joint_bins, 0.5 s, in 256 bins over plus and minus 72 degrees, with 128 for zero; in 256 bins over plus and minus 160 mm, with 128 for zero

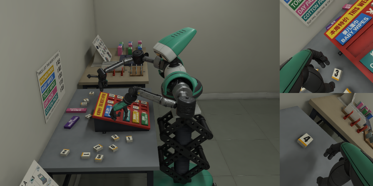R joints 108 42 -114 75 68 -91 119, 603 -365 57, 0 1 -100, 10 -99 0, 56, tips 15 11 124, 24 83 125, 6 83 125, -10 40 66, -22 39 59. L joints 47 95 -34 137 74 -60 39, 420 269 143, -1 -1 -100, -98 20 1, 46, tips 14 -16 124, 24 -77 125, 6 -78 125, -10 -41 66, -21 -39 59. Torso joints 216. Base. Camera 325 1745 967, -2 -91 -41, -100 3 -2

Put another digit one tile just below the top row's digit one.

128 129 128 129 128 128 129 151 128 128 128 128 128 128 128 128 128 128 128 128 128 128 128 128 130 128 129 129 129 128 123 128 128 128 128 128 128 128 128 128 128 128 128 128 128 128 128 151 57 154
